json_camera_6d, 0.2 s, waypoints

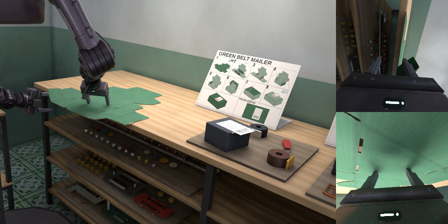R -322 -48 1467, -1 58 82, -99 -10 5, 80. L -547 -44 1488, 60 4 80, 24 -96 -13, 60. Base. Camera 1282, 8 -94 -33
{"right": {"position": [-0.322, -0.048, 1.467], "rotation": [-0.112, 0.812, -0.573, -0.994, -0.099, 0.054], "gripper": 0.080}, "left": {"position": [-0.547, -0.044, 1.488], "rotation": [-0.765, -0.270, 0.585, 0.241, -0.962, -0.128], "gripper": 0.060}, "base": [0.000, 0.000, 0.000]}

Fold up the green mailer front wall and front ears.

{"right": {"position": [-0.321, -0.042, 1.468], "rotation": [-0.111, 0.806, -0.581, -0.994, -0.097, 0.056], "gripper": 0.080}, "left": {"position": [-0.532, -0.062, 1.473], "rotation": [-0.765, -0.270, 0.585, 0.242, -0.962, -0.128], "gripper": 0.045}, "base": [0.000, 0.000, 0.000]}
